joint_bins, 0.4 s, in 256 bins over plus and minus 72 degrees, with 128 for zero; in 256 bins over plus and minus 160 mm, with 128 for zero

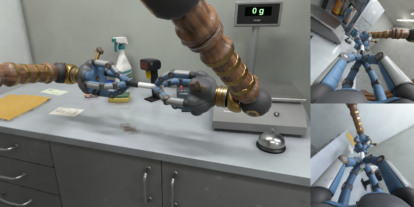R joints -16 72 135 46 -40 -111 -63, 776 13 177, 0 100 1, 97 -1 25, 11, tips 0 -14 178, 15 1 178, -2 16 178, -15 -1 178. L joints 32 43 -43 42 116 -92 72, 775 150 180, 2 -100 -3, -8 -3 100, 2, tips 0 9 175, 13 -2 177, 0 -13 178, -13 -1 177. Torso joints 530. Camera 82 -337 430, 82 44 -36, 46 -89 -3

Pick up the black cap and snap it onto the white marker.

128 128 128 128 128 128 128 0 128 128 128 128 128 128 128 128 128 128 128 128 128 127 129 129 127 128 120 0 128 128 128 128 128 128 128 128 128 128 128 128 128
